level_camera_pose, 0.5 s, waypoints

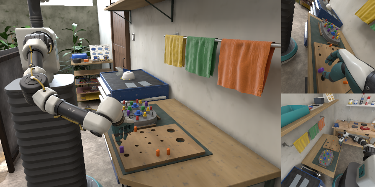R -91 455 779, 2 100 7, 28 -7 96, 27, tips 15 26 124, 24 67 125, 6 68 125, -10 41 66, -22 40 59. Base. Camera 535, -1 31 95, 100 2 0
R477614445502600507528493596027t500500500i500500500m500500500r500500500l500500500 B500500500

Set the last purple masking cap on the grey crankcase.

R477621445502600507528493596025t500503500i500497500m500497500r500500499
